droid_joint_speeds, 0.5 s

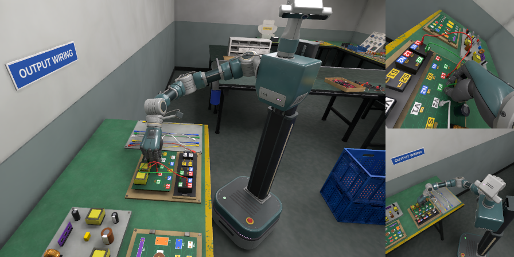R joints 60 40 -61 80 80 -54 -11, 637 -103 855, -3 14 -99, 74 67 7, 0, tips 15 39 124, 16 55 125, 6 44 65, -10 41 58, -21 41 53. Torso joints 654. Base. Camera 942 457 1425, -55 -64 -54, -78 62 5

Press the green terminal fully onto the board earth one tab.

[0.04, 0.01, 0.02, 0.04, 0.00, -0.05, 0.04, 0.96, 0.000, -0.026, 0.005, -0.003, 0.025, 0.005, 0.000, 0.000, 0.009, 0.001, -0.002, 0.010, 0.000, -0.001, 0.009, 0.000, 0.000, 0.000, 0.000]
